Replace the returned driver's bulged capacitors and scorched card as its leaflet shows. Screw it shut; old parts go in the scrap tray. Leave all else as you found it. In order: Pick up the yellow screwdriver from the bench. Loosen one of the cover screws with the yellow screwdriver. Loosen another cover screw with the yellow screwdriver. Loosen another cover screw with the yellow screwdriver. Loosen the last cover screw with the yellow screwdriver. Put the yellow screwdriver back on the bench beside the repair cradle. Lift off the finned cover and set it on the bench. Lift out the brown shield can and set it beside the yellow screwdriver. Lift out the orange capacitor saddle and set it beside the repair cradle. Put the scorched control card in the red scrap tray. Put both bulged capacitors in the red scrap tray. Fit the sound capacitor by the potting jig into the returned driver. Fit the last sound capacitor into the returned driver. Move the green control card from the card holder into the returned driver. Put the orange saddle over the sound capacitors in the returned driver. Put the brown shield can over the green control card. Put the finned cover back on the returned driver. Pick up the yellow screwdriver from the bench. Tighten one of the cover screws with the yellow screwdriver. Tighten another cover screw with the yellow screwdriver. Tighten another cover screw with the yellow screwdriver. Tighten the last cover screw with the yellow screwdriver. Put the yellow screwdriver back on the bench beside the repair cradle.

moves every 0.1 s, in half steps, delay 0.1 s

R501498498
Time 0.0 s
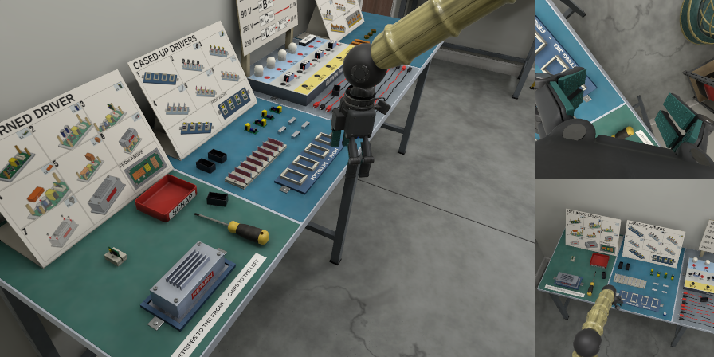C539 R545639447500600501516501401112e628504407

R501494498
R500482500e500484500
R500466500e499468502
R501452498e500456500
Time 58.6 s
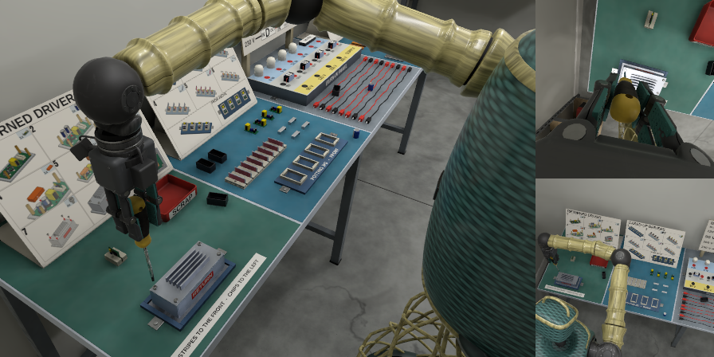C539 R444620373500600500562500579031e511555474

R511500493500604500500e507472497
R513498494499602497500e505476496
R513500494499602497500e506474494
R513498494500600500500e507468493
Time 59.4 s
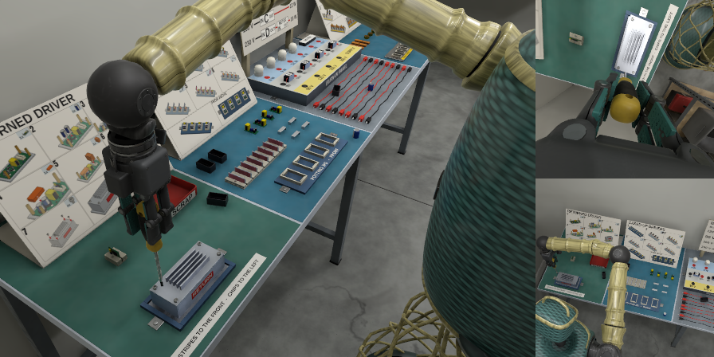C539 R450620371499600500582501443031e514542471

R517498492500604500500e510460485
R517498492500604500500e512458484
R514498492500604500500e512456481
R511498493499602497500e513456480
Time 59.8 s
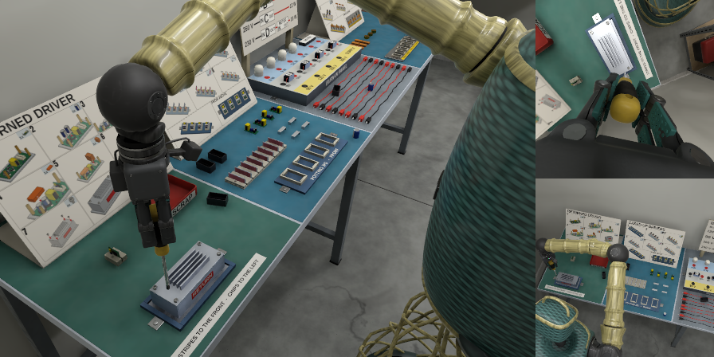C539 R453620369499600500519500402031e516533468

R510500495501604498500e514452473
R509500494500606500500e515452472
R508500495500606500500e516452470
R505512496500608500500e514456466
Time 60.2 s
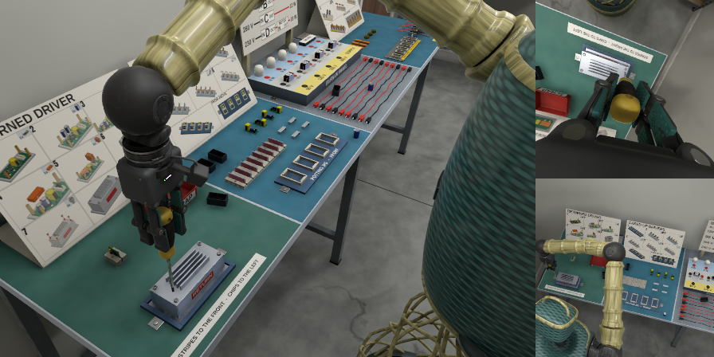C539 R455620368500600500445500417031e519524463

R502528497500606500500e509464459
R501524498500578500500e506474468
R500510500500534500500e503490488
Re501496498
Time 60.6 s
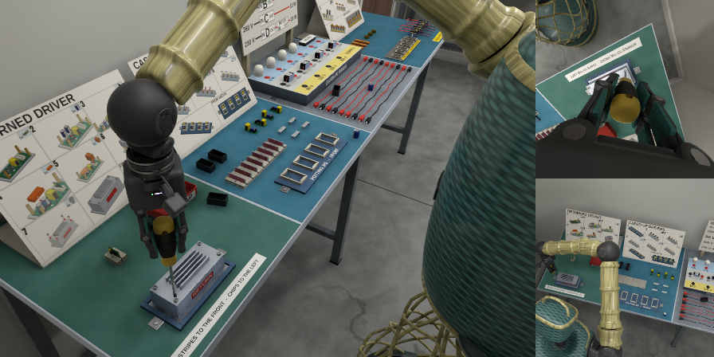C539 R456625367500600500404500474031e521516455

hold
hold
R502500497
R502502497
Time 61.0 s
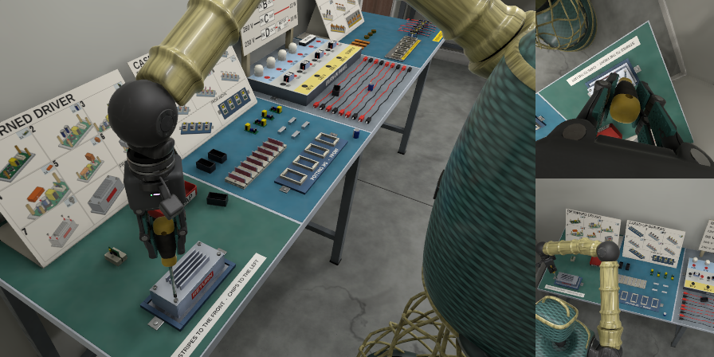C539 R456625368500600500403500477031e521515455

R499506497
R498512499498498499500
R500510500500466500500
R501504503500422500500e487540532
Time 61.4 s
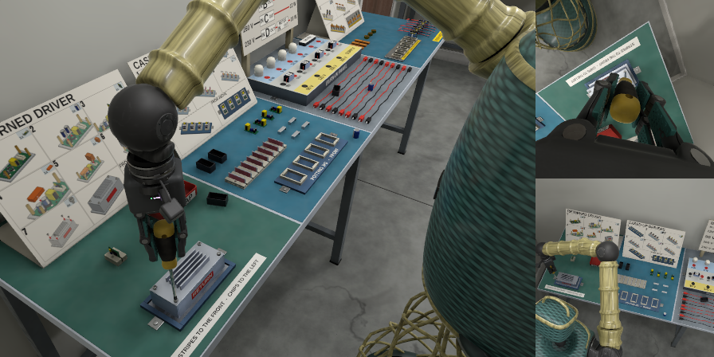C539 R456626367500600500403500476031e521516455

R500504504500396500500
R497506505500390500500e482556541
R498506503499390502500
R497504501499390502500e485552531
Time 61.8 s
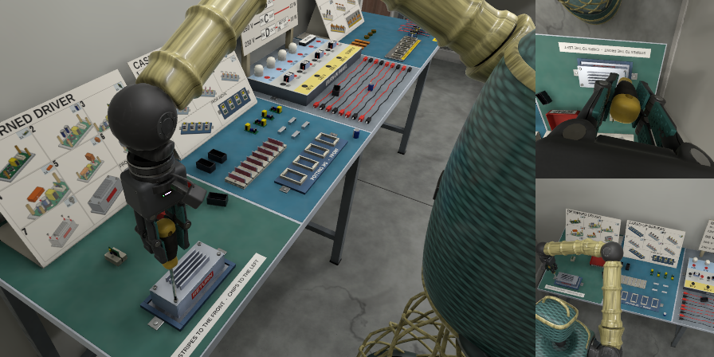C539 R456626368500600500439500421031e518525462

R497504501500390500500e486552527
R497504501500390500500e486550522
R497504501499392502500e489546521
R497504501499392502500e490544520
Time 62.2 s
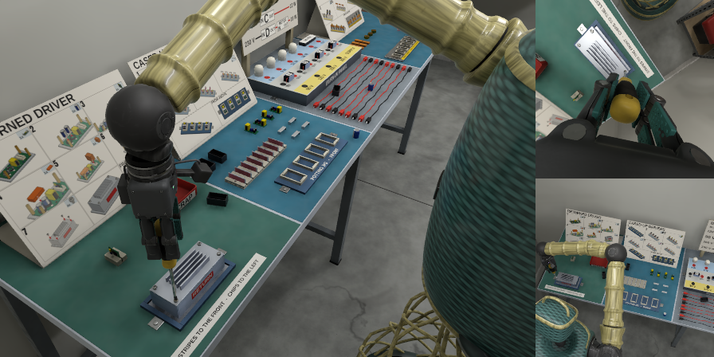C539 R455626368500600500516500401031e515535467

R497504501499390502500e489544517
R497504498499392502500e492540514
R498504499500392500500e491540511
R498504499500396500500
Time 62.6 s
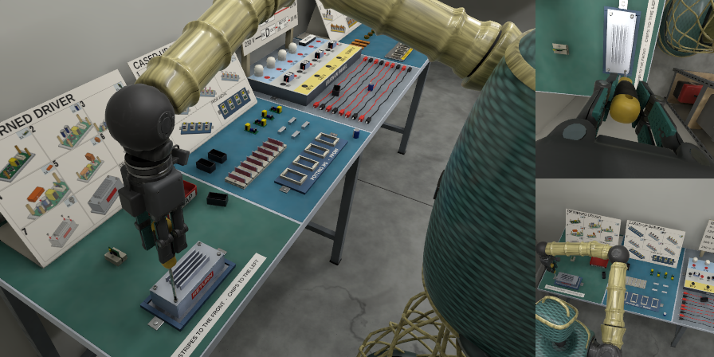C539 R455626367500600500582500443031e513544470

R500504500499396502500e494532510
R501504498499394502500e494536510
R500504500499396502500e495534511
R500504500500398500500e496530510
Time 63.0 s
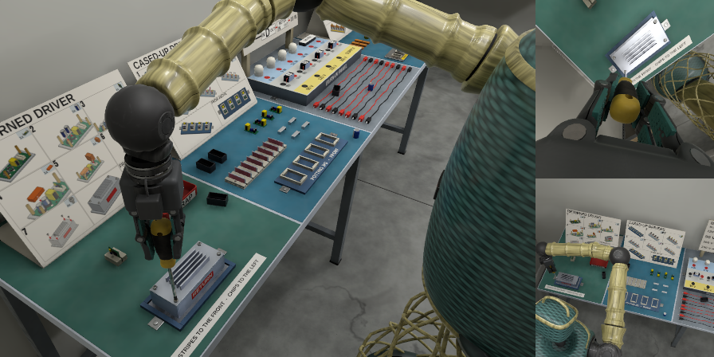C539 R455626367500600500599500517031e512550472

R500504500500396500500e496528507
R501504498500394500500e496528507
R500504500500396500500e495528504
R502504501500396500500e497528508
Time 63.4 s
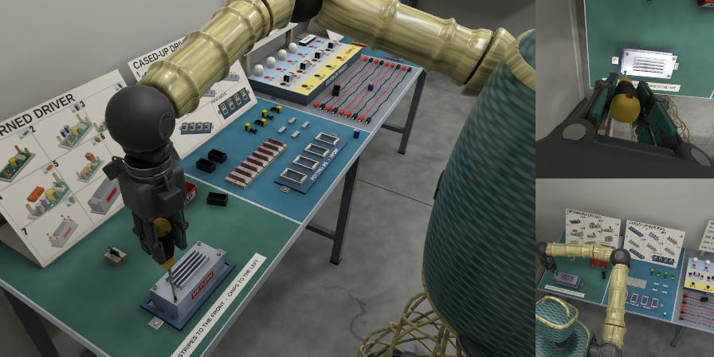C539 R455626367500600500559500581031e511556473

R502504501500396500500
R502504501500396500500e499522506
R502502501500402500500
R502494501500438500500e499510502
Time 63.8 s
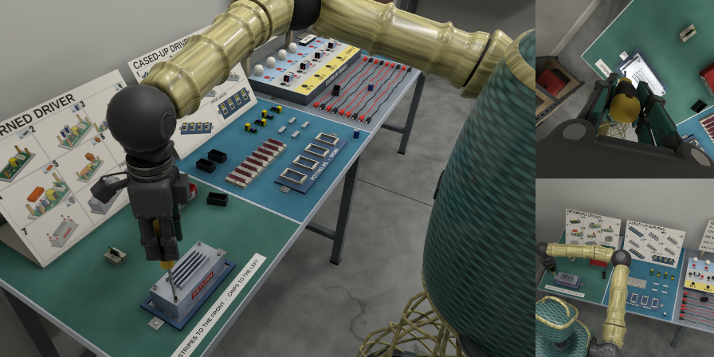C539 R455626367499600500486500599031e510561475

R499486502501484498500
R500486500501538498500e500488496
R501494498500582500500e502480497
R500500500500602500500e502480497
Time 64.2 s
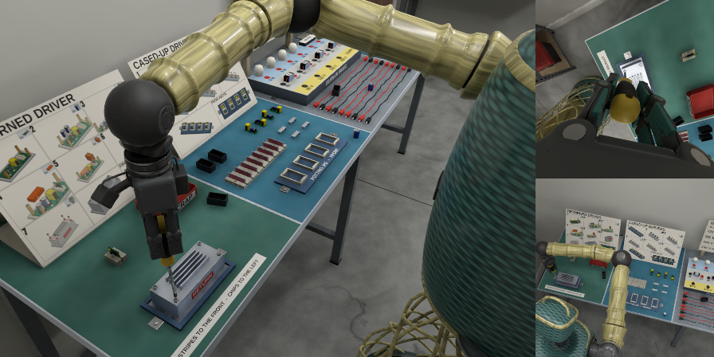C539 R455624367500600500471500596031e510561475

R498498499500602500500e501478494
R498498499500604500500e503476495
R498498499501604498500e505474496
R500498500501604498500e505476496
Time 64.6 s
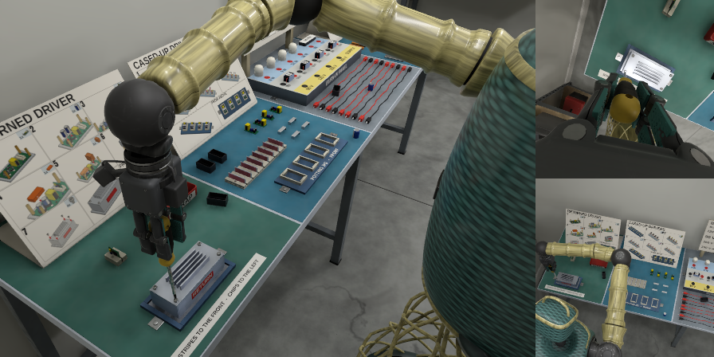C539 R455624367500600500546500589031e511556474

R500498500500604500500
R499500502500602500500e506470494
R500498500500602500500e505476496
R499500502500604500500
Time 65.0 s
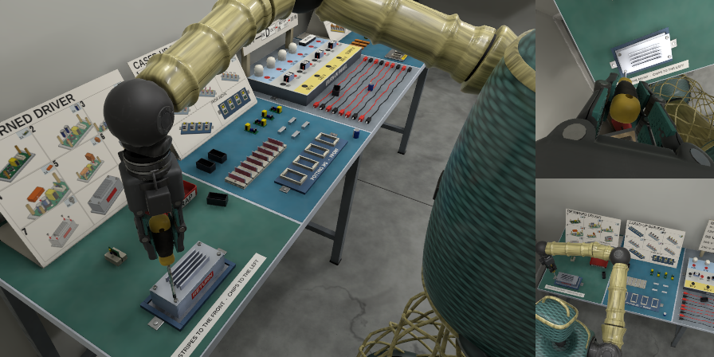C539 R455624367500600500595500532031e512550472

R499498502500602500500e507470493
R500498500498604499500
R502498501499604497500e506470490
R502498501501606498500e507466488
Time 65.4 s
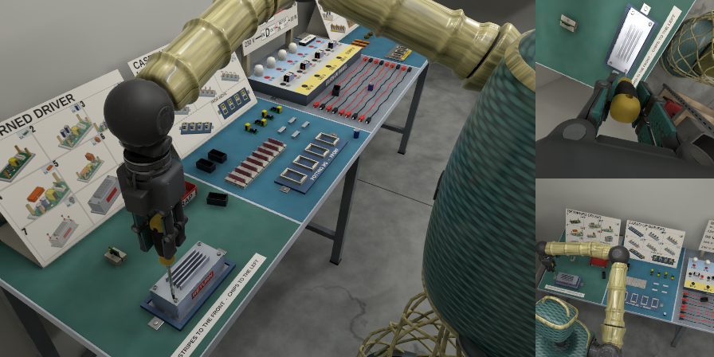C539 R455624367499600500590500457031e514543471

R502500501500608500500e508462486
R501498498500608500500e511458483
R503498499500608500500e512458481
R502498501500608500500
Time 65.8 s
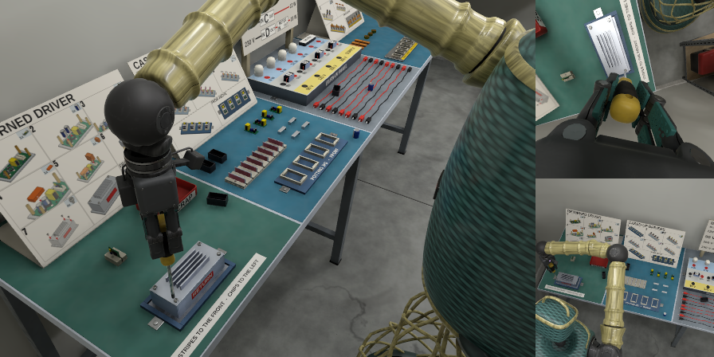C539 R455624368500600500532500405031e515535468

R501498498498608499500e512456477
R501498498499610497500e511458474
R502500501501608498500e514456473
R500500500500608500500
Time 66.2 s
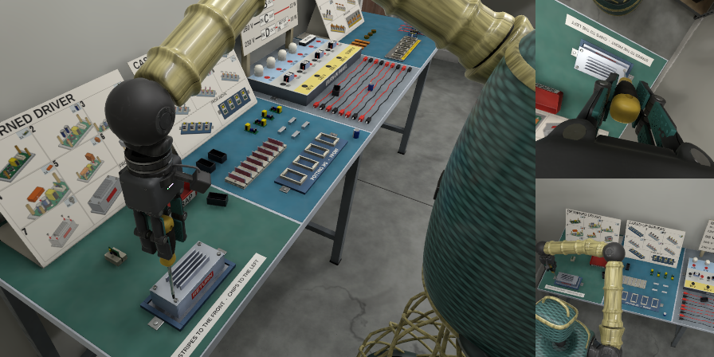C539 R455624367500600500453500412031e518526462

R502500497500610500500e517450461
R501498498500596500500
R500498500500554500500
hold
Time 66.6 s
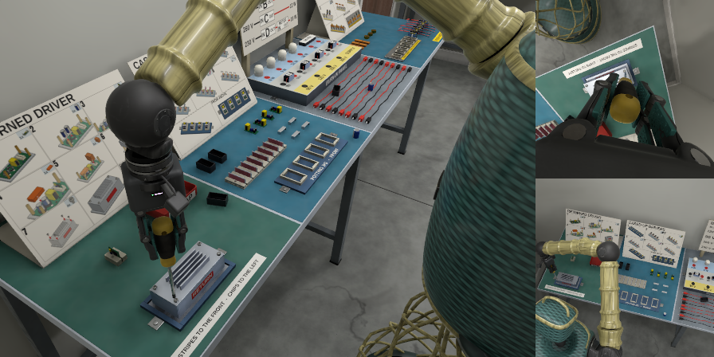C539 R455625367500600500405500470031e522515454

R502500501
R502500501500500500500
hold
R501500498e497506505
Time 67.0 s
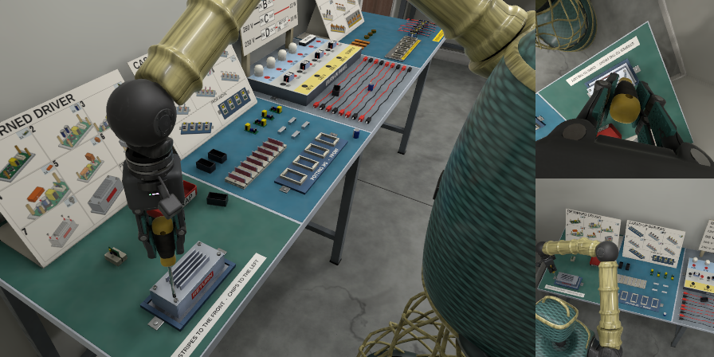C539 R456625368500600500403500477031e522514453

R503504499
R503508499
R503510499
R501508498500482500500
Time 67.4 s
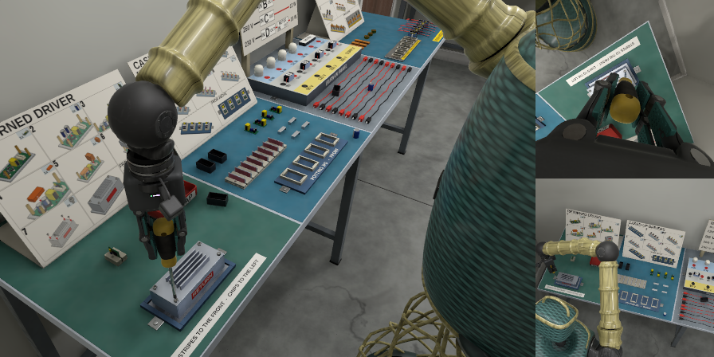C539 R456625368500600500403500477031e522515454

R500504500500438500500e489532526
R500502504500404500500e484550542
R497502505500390500500
R498502503500390500500e482554536
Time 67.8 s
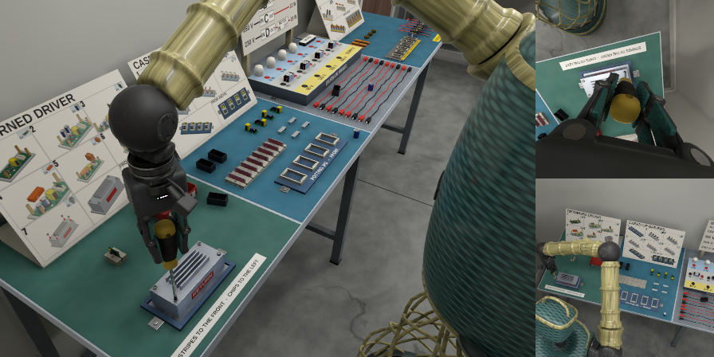C539 R456626367500600500419500441031e520521458

R498504499499390502500
R498504499499392502500e486548527
R497504501499390502500e487548525
R497504501499390502500e487550525
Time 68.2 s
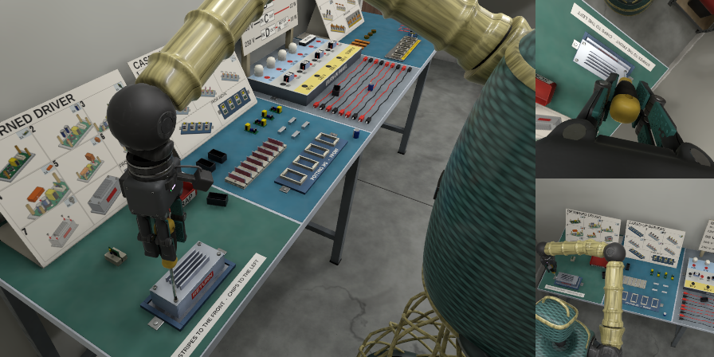C539 R456626368500600500487500401031e516531465

R498504499499392502500e489546521
R498504499500392500500e489544517
R498504499500392500500e490542515
R498504499500394500500e492540514
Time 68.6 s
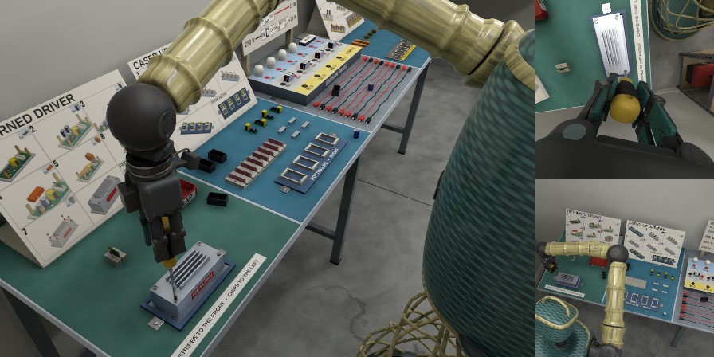C539 R455626368500600500563500423031e514540469

R499504497499396502500
R499504497500396500500e493538512
R499504497500396500500
R500504500498396499500e494534510
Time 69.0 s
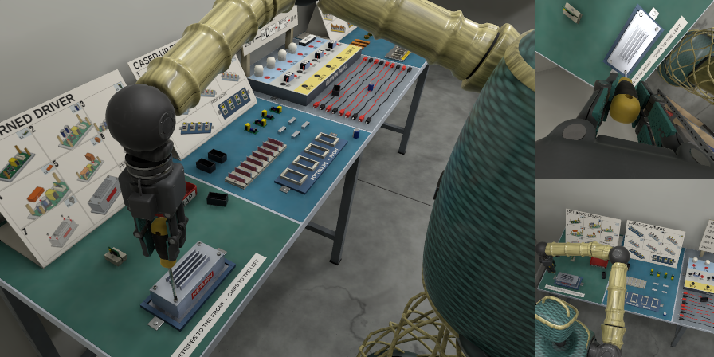C539 R455626367499600501599501490031e512547471

R500504500498396499500e495534511
R500504500500396500500e494532506
R501504498500396500500e496530507
R503504499500396500500e496528507
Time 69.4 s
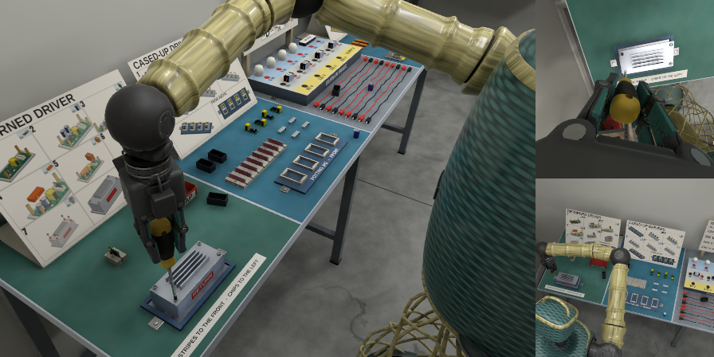C539 R455626367500600500579500562031e511554473

R503504499500396500500e497526508
R502504501500396500500e497526505
R502504501500396500500
R502504501500396500500e496522502
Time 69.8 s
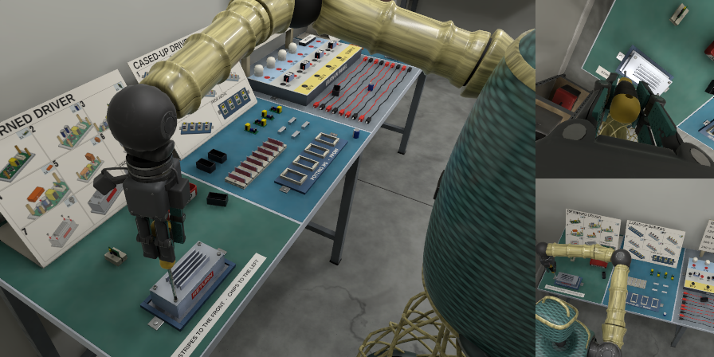C539 R455626367499600500512500599031e511559474

R502498501503422499500
R500490500501464498500
R500488500501518498500e501492498
R501490498502568501500e502484497
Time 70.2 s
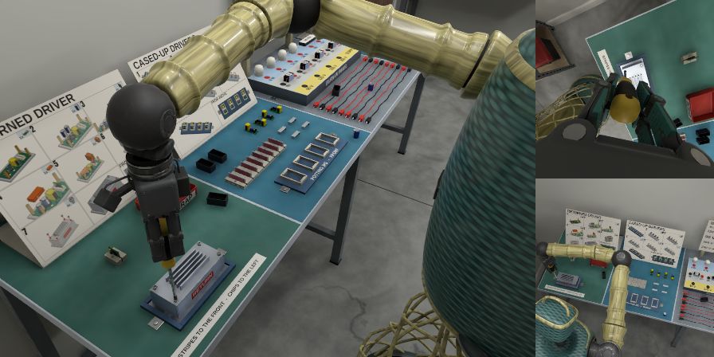C539 R456625367500600500460501592031e510561475

R499496497502594501500e504478498
R498498499500602500500e504478498
R498500499498602499500
R499500502500602500500e503476495
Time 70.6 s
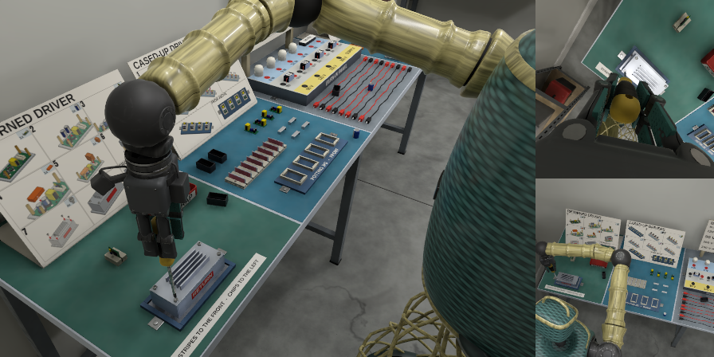C539 R455624367500600500520500598031e511557474

R500498500501604498500e503478495
R500498500500604500500e505476496
R497498501500604500500
R500498500500604500500e504474493
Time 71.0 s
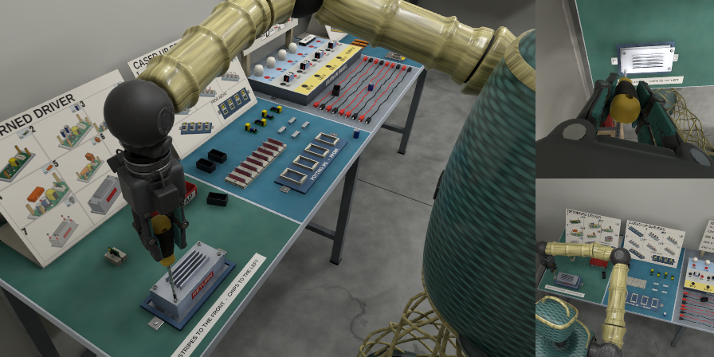C539 R455624367500600500583500556031e512552473

R500498500500604500500
R499500502500602500500e507470493
R500498500498602499500
R502498501499604497500e508468491
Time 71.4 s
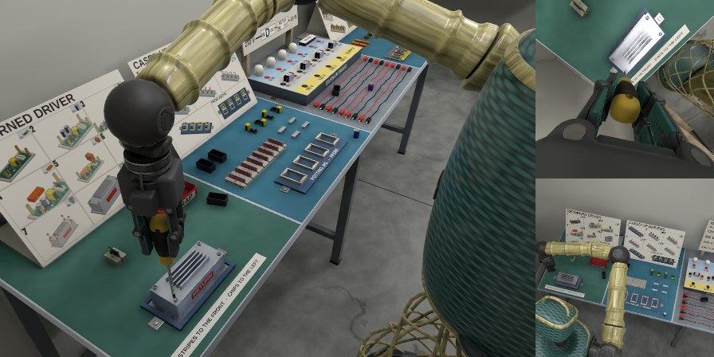C539 R455624367499600500598501483031e513545471

R502498501501606498500e506470490
R502500501500608500500
R500498500500608500500e511458486
R502498501500608500500e511460483
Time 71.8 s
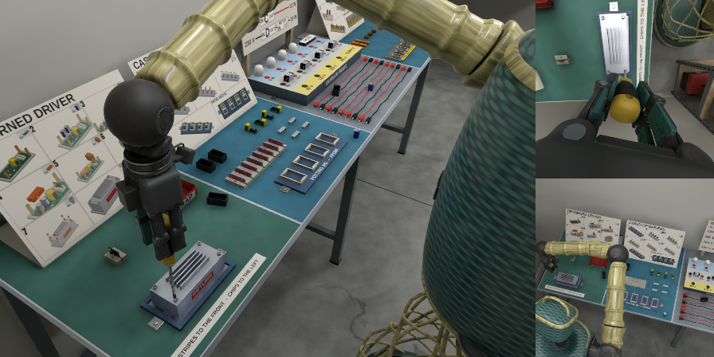C539 R455625368500600500557500418031e515537469

R503500499501606498500e511458479
R501498498498606499500e512456477
R501498498500610500500e513454475
R502498501500610500500
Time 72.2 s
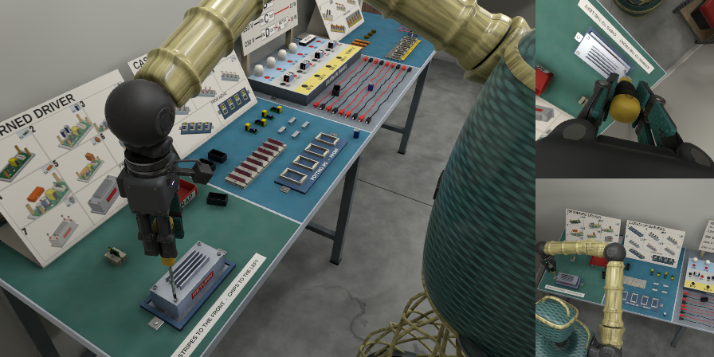C539 R455625368500600500480500402031e517528464

R503500499500610500500e517452466
R501500498500610500500
R501500498499606497500e517454461
R501496498498570499500
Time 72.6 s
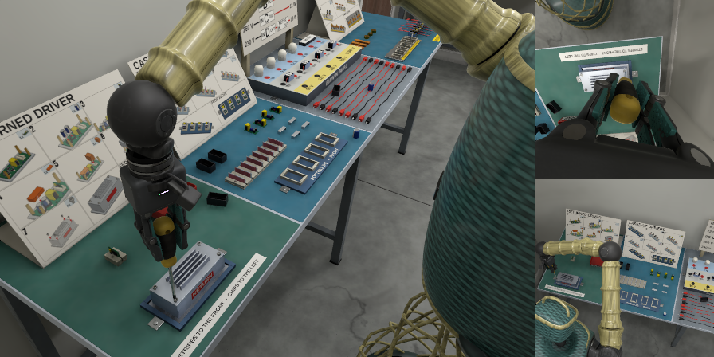C539 R456625368500600500415500448031e521518457

R501498498500526500500
R499500502
R499500502500500500500
hold
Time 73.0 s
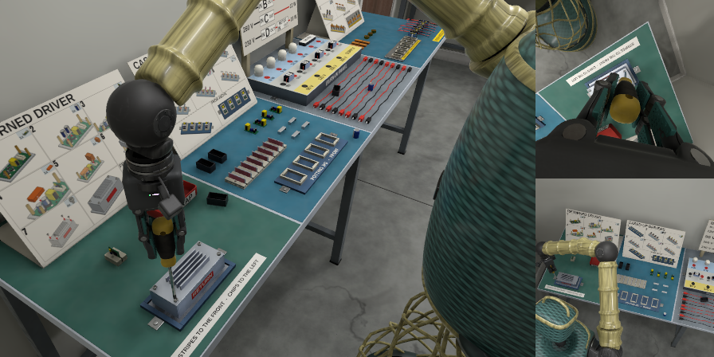C539 R456625367500600500403500477031e522513453

R502500501
R503504502
R502508501
R500510500500496500500e494510506
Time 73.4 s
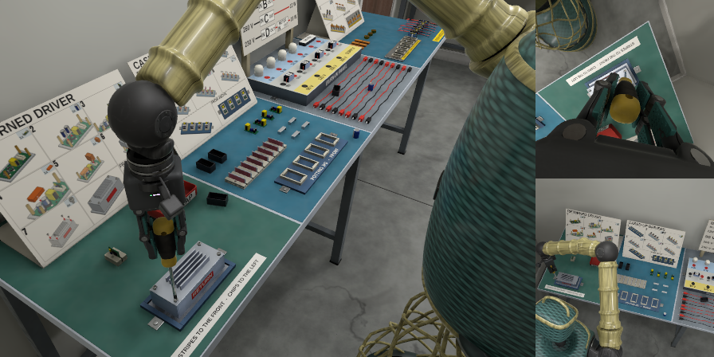C539 R456625368500600500403500477031e522514453

R500506500500458500500e487528520
R498504503500414500500e484544537
R498504503500392500500e482554541
R497504501500390500500e482554536
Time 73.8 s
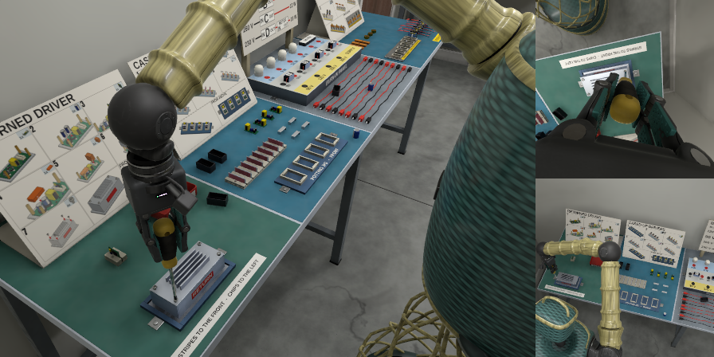C539 R456626368500600500421500439031e520519457

R498504499501392503500e484550533
R498504499499390502500
R498504499500390500500e486550527
R498504499500392500500
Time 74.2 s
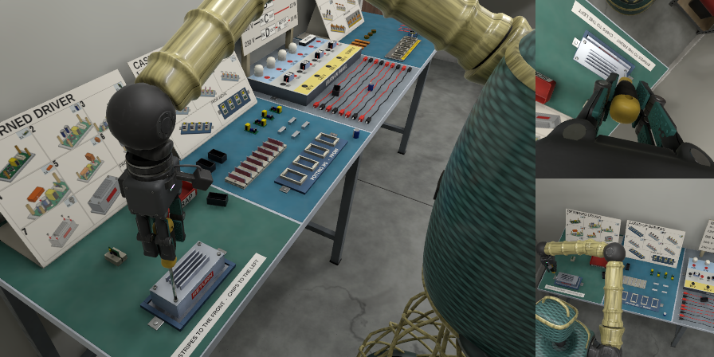C539 R455626368500600500489500401031e517529464

R498504499500392500500e488548523
R498504499499390502500
R498504499499390502500e489544517
R498504499500390500500e491544518
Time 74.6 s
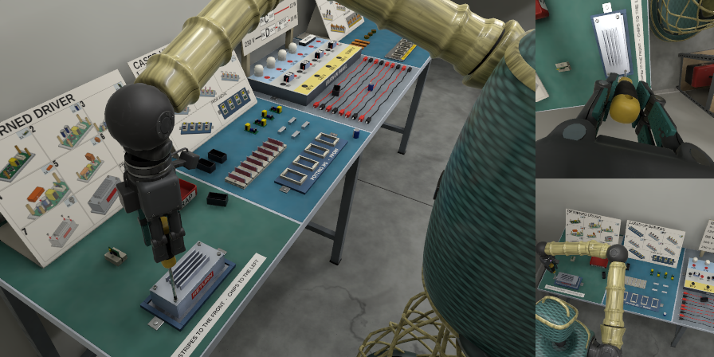C539 R455626368500600500564500423031e514538468

R498504499500394500500
R498504499500396500500e493536512
R501504498499394502500
R501504498499396502500e494534510
